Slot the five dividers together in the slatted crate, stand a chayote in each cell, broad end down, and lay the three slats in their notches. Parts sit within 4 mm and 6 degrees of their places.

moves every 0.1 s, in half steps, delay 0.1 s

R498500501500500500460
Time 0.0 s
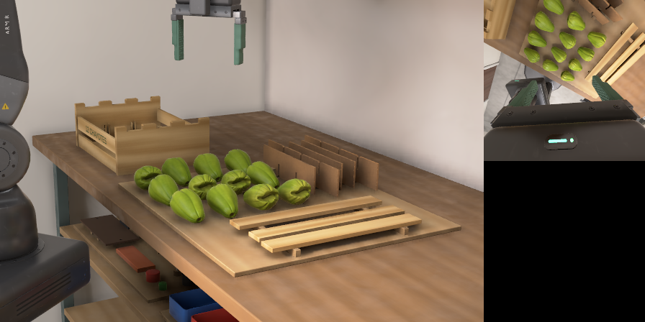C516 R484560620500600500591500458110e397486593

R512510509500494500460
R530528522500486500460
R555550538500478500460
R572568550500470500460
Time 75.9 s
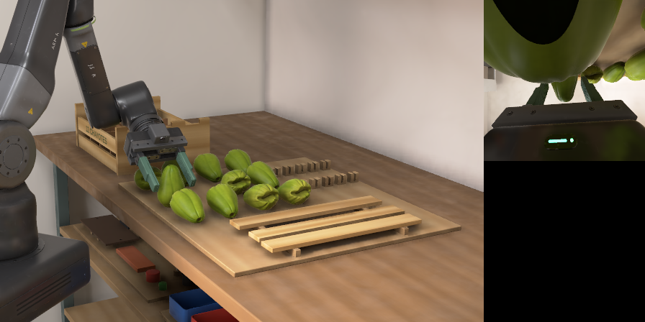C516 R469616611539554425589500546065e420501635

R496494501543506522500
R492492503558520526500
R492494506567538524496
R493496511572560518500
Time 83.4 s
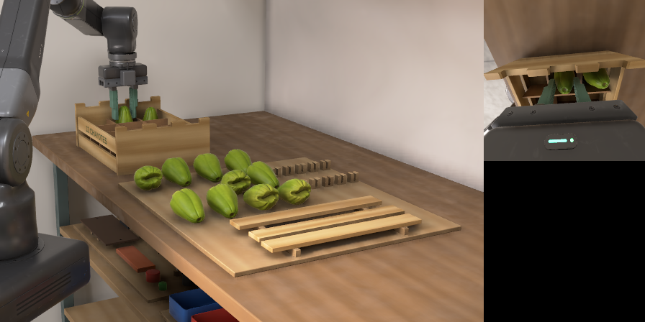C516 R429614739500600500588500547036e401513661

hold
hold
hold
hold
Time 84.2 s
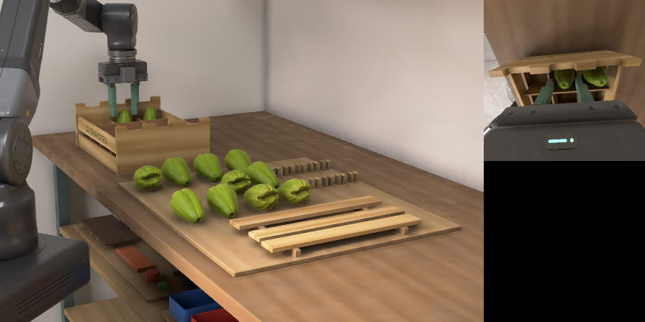C516 R430609739500600500588500547044e401512659

R560440431509496505500
R577478410509496505500
R585498401509496505500
R585500398508494504500
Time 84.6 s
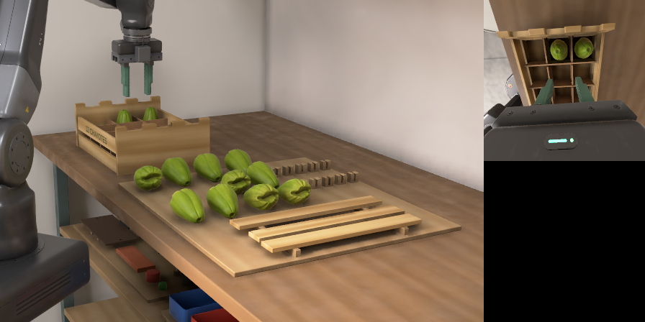C516 R441596725496600507587500549045e405502645

R585502398506496505500
R584504399506496505500
R584502399508496504500
R584502399508496504500
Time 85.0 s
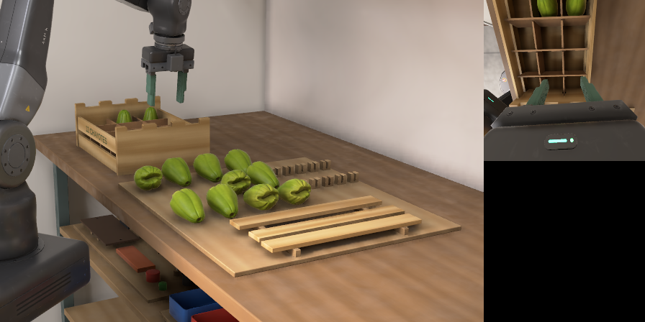C516 R460597704492599513585500552064e412497632

R584502399506496505500
R584504399506496505500
R584502399508496504500
R584502399507496502500
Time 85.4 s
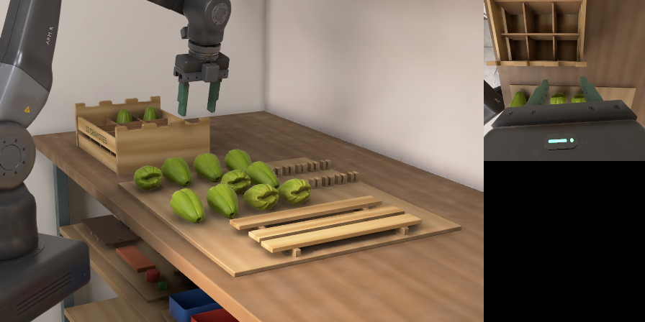C516 R478598682487597518584500555064e420496623

R584502399505496504500
R584502399506496505500
R582502401506496505500
R582504401506496505500
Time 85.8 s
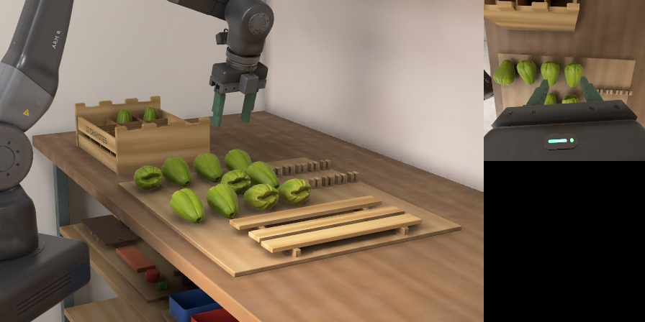C516 R497598661483596524582500558064e430498616

R577516407506496505500
R567528417506496505500
R542536447505496504500
R519536475504498502500
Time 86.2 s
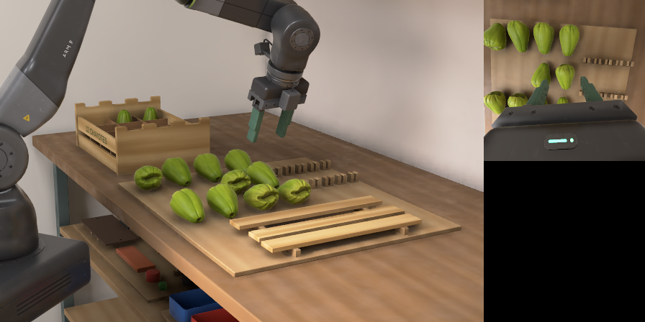C516 R514602641478593528580500560064e445504610

R502522493
R499506498
hold
hold
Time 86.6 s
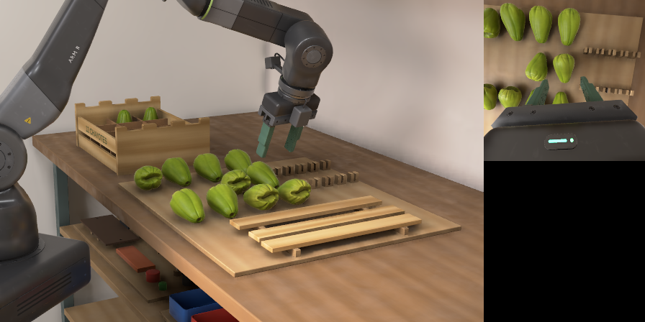C516 R517607637477593530579500561064e449506610

hold
hold
R496498501
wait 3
R492520506506500505500
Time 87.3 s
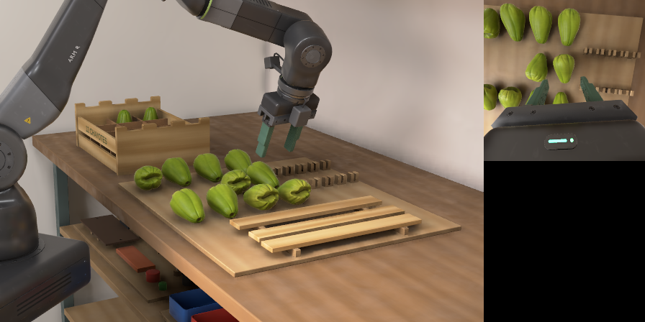C516 R516607638477593530579500561064e449506610

R484540512515500509500
R484550515517502512500
R484548515518502514500
R485548517518502514500
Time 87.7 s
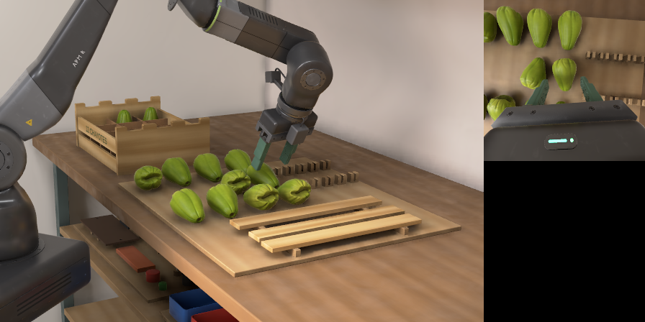C516 R514616640471588539580500560064e454509610

R487544515517502512500
R489532511512500509500
R492520506508500504496
hold
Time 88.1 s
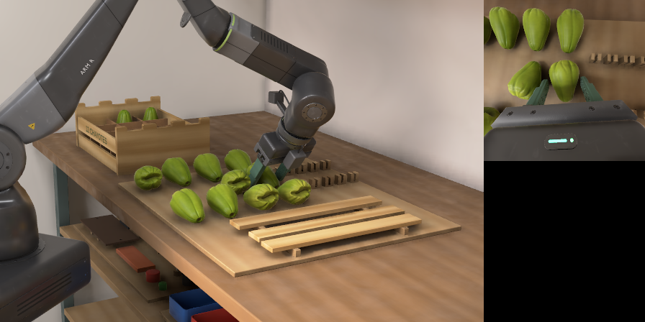C516 R512624643464580548580500560064e461515610

R497500500
R499498498500500500496
hold
R497498500500500500496
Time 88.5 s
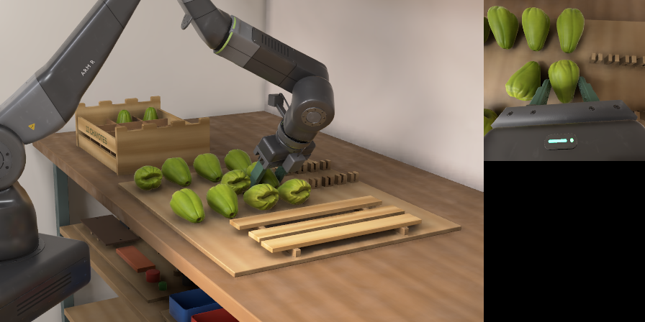C516 R512625644464580549580500560056e462516610

R497498500
R497498500500500500496
hold
R499498498500500500496
R499498498500500500505
hold
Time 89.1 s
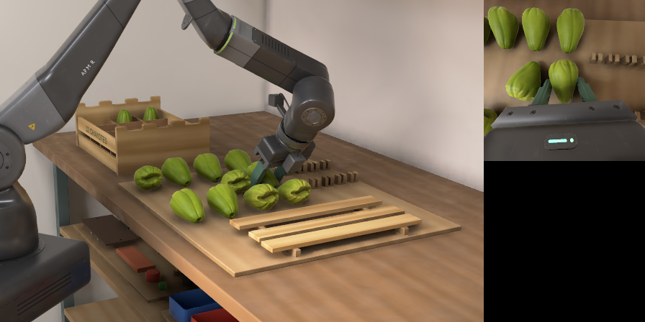C516 R512625644464580549580500560050e462516610

R498498501499500498500
R500494500494500495505
R499490498488500491500
R498484497478500482500
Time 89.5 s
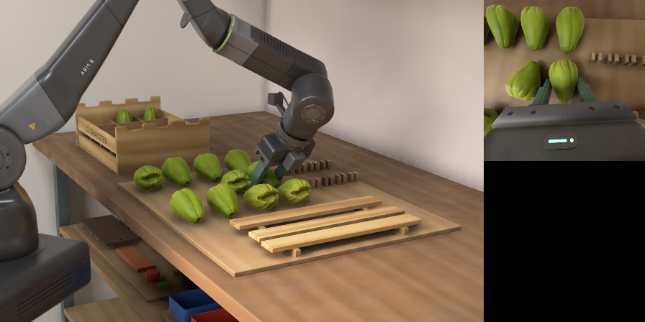C516 R512624644466582546580500560050e461516610

R501482494465502474500
R503480490455504469500
R505482486449504464500
R508482481446506463500
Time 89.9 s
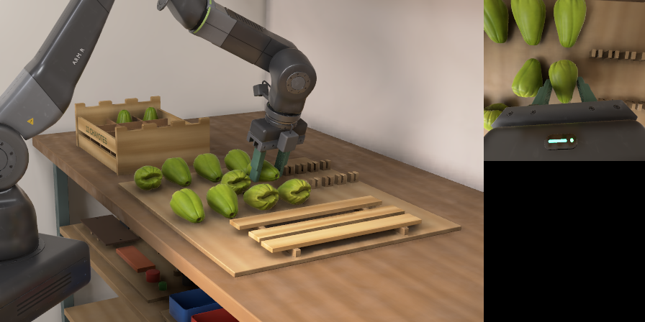C516 R513621642484596522581500558050e451509614

R508484478446508463500
R510484474446510463500
R510484474445510465500
R509484475443510466500
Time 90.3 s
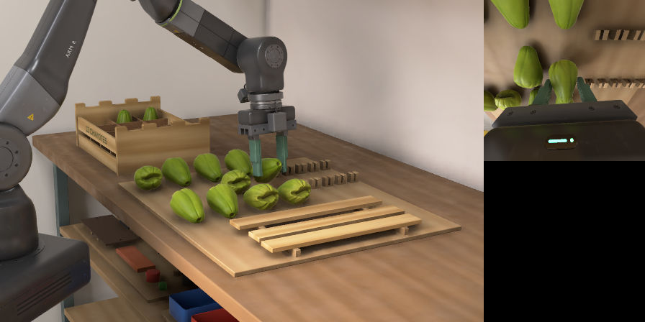C516 R515618637510598483585501553050e441504621

R508486478443510466500
R506488482441508467500
R503490488443504469500
R501498494448502472500
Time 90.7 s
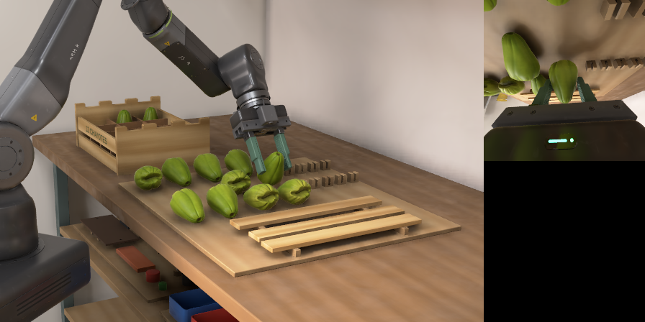C516 R517615633529577444588501547050e440508631

R499504498456502476500
R499506498468500482500
R499504498481500489515
R498500497491500495500
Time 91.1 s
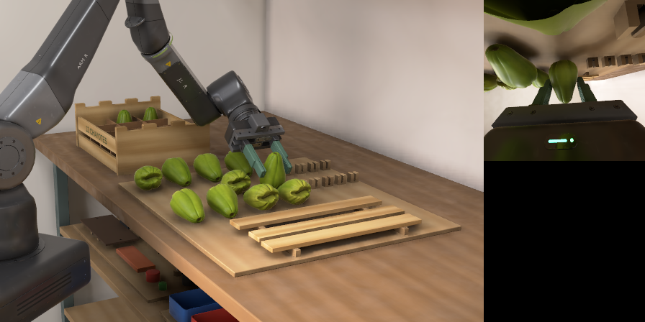C516 R517616633539553425589500546050e444517642

hold
R497498500
hold
hold
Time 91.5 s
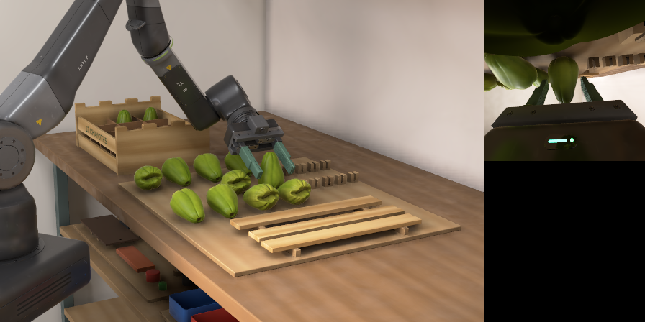C516 R517617633540550423589500546065e445518643

R497498500501500502500
R497498500506500505500
R497496500516500508500
R497494500529502515500
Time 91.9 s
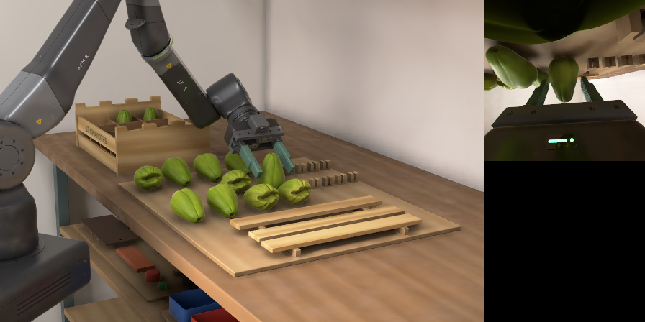C516 R517617633539554425589501546065e445518643

R496492501544506521500
R492492503557522524500
R491494507567538524496
R491494512572558518500
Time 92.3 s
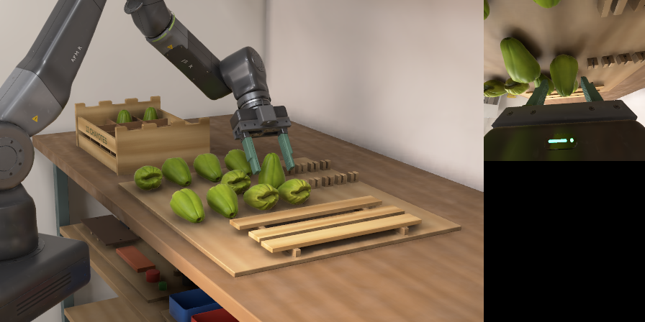C516 R516616633521581446593500536065e442510633

R491492512571576510500
R493494511564588501500
R495496509552592495500
R495496506534594491496
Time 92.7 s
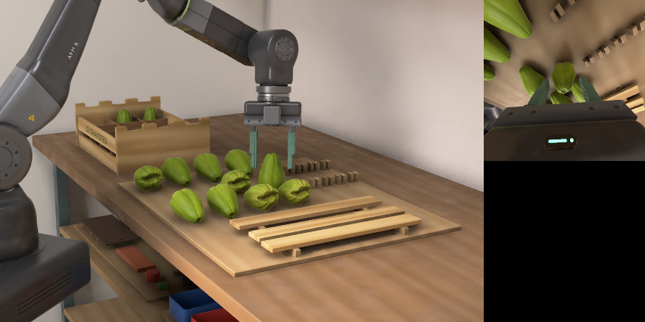C516 R515615636499599488598499478061e443506621

R497498502517592492500
R497500500505584496496
R497502500502574499500
R497502500500554500495
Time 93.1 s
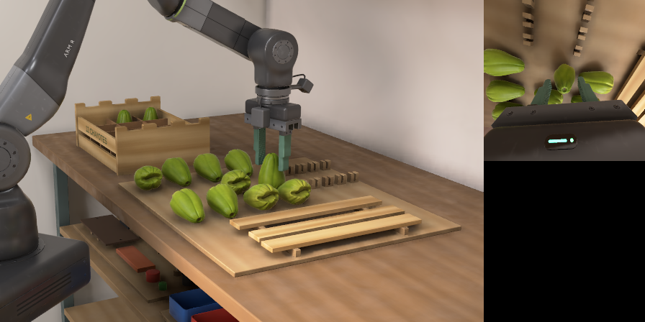C516 R515615636500600500564500423053e441503617

R497502500500532500500
R497500500500514500500
hold
hold
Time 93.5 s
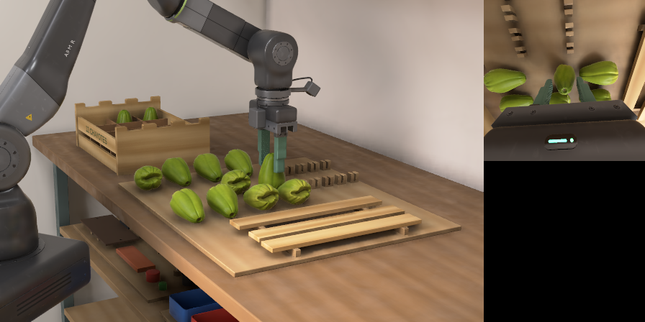C516 R515615636500600500546500411048e442503617

R499498498500500500496
hold
R497498500500500500496
R497498500
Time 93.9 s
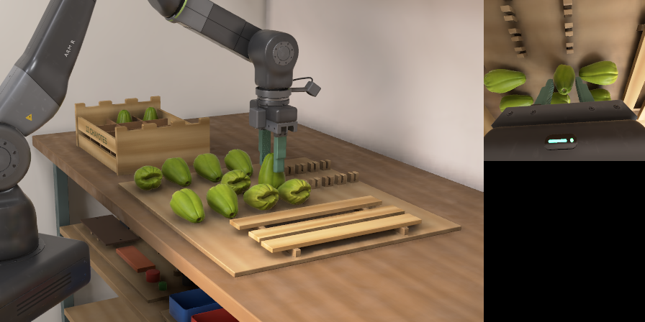C516 R515615636500600500546500411040e442503617

R497498500500500500496
hold
R497498500500500500496
hold
R497494500500500500496
R499470498500500500505
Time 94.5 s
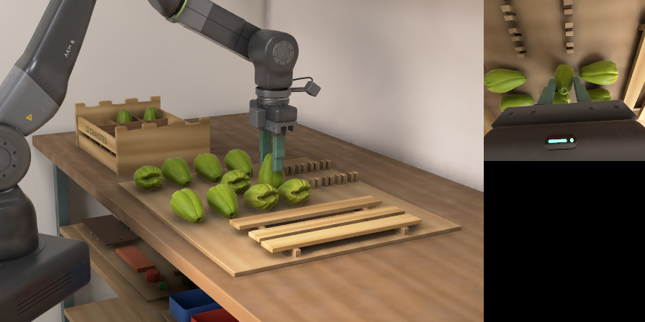C516 R515615636500600500546500411037e442503617

R497438500
R494406502502510499500
R486388511502524499500
R462396532500536500500
